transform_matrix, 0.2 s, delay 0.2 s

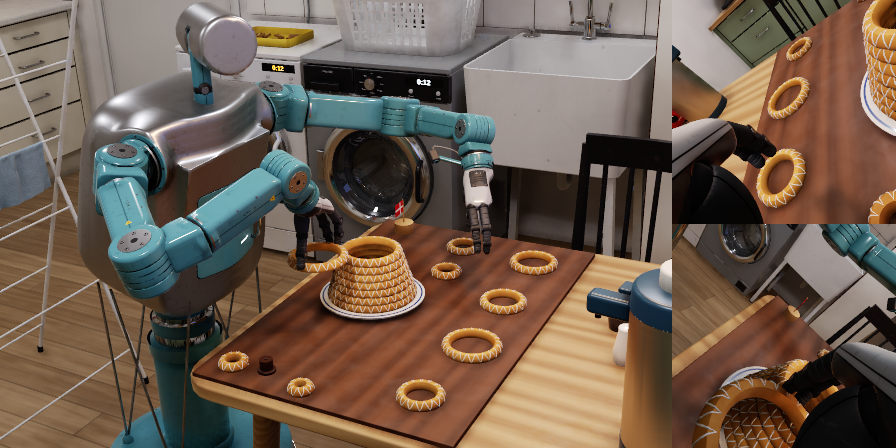R 438 -87 151, 0 3 -100, -1 100 3, 96, tips 15 -13 123, 21 103 125, 4 102 125. L 635 197 99, 2 -3 -100, -54 84 -3, 96, tips 16 24 116, 21 -118 117, 4 -118 118. Base. Camera 1327 -1434 881, -49 78 -39, 86 51 -5
right matrix: -1.000 -0.013 -0.002 0.438 -0.013 1.000 0.027 -0.087 0.002 0.027 -1.000 0.151; gripper: 0.096; thumb: 0.015 -0.013 0.123; index: 0.021 0.103 0.125; middle: 0.004 0.102 0.125
left matrix: -0.844 -0.536 0.016 0.635 -0.536 0.843 -0.029 0.197 0.002 -0.033 -0.999 0.099; gripper: 0.096; thumb: 0.016 0.024 0.116; index: 0.021 -0.118 0.117; middle: 0.004 -0.118 0.118
base: 0.000 0.000 0.000

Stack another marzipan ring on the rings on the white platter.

right matrix: -1.000 -0.012 0.000 0.475 -0.012 0.999 0.030 -0.004 0.000 0.030 -1.000 0.170; gripper: 0.085; thumb: 0.015 0.005 0.127; index: 0.021 0.091 0.128; middle: 0.004 0.097 0.126
left matrix: -0.701 -0.713 0.027 0.696 -0.713 0.700 -0.020 0.265 -0.004 -0.033 -0.999 0.065; index: 0.021 -0.117 0.118
